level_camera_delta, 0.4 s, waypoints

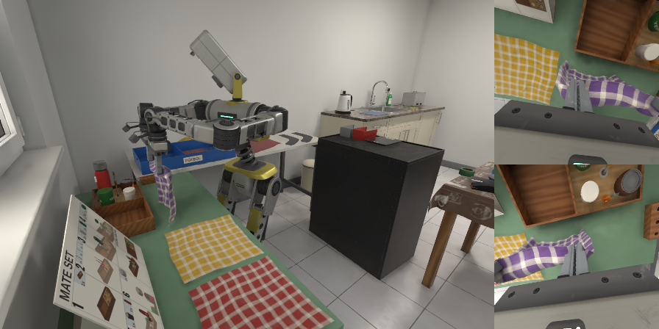R -437 346 1016, -7 100 -4, -53 0 85, 2. L -346 346 869, -7 100 -4, -53 0 85, 2. Base. Camera 592, 0 35 94, 100 1 0

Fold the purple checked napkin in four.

R530529518505500492498 L530529519504500494498 B500500500
